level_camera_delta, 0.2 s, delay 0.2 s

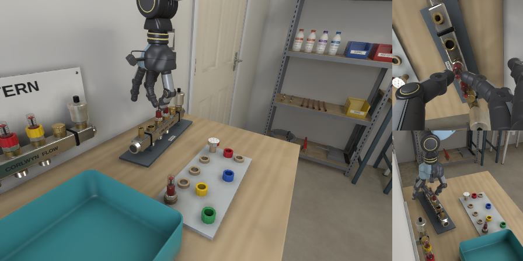R -105 232 641, 0 100 1, -73 -1 69, 9, tips 0 -17 175, 30 95 177, 0 15 178, -30 95 176. Camera 378, 3 45 89, 100 -7 0

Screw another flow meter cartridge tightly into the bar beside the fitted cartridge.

R501498501500590500491t500509497i500500500m500482492r500500500
